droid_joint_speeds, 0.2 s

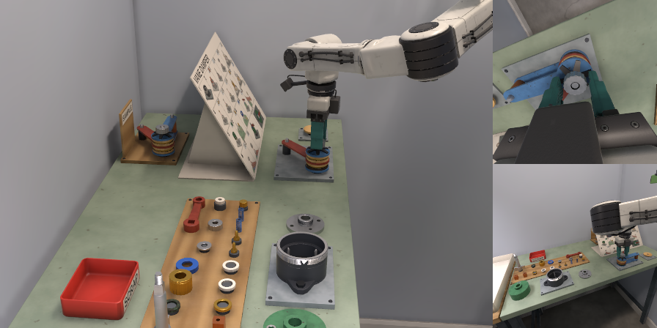R joints -78 83 106 108 -78 -78 142, 697 157 954, 0 0 -100, -10 99 0, 41. Torso joints 515. Base. Camera 326 1598 1603, 33 -84 -44, -93 -36 0

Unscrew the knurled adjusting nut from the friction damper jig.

[0.00, -0.01, -0.01, 0.00, 0.00, -0.02, 0.73, 0.99, -0.001, 0.000, 0.000, 0.00]
